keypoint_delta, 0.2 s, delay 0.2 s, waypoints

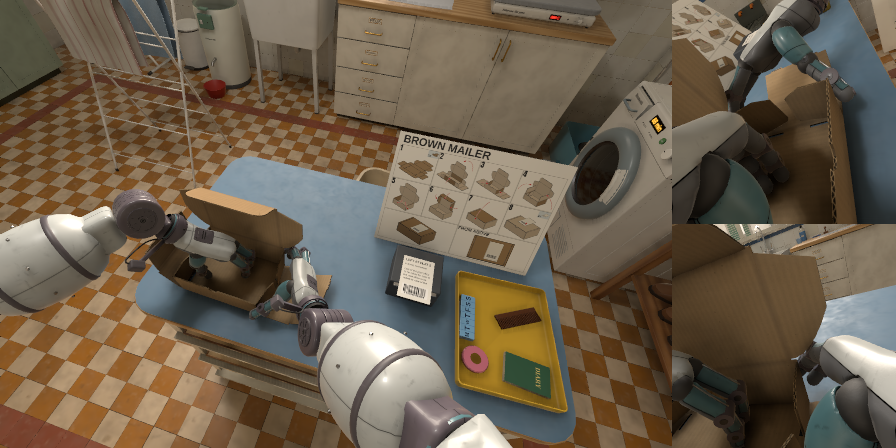R -130 691 357, -73 64 23, 32 2 95, 119, tips 20 -31 142, 30 146 141, 5 148 141. L -248 707 388, 0 100 1, -99 0 -14, 70, tips 22 -14 153, 30 -105 155, 5 -102 155. Base. Camera 730, 4 79 61, 100 -5 0

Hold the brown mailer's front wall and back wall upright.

R502501501500500499500500500t500510505i500492505m500495503 L501515499514498502481500498t501492500i499502500m500502500 B500500500
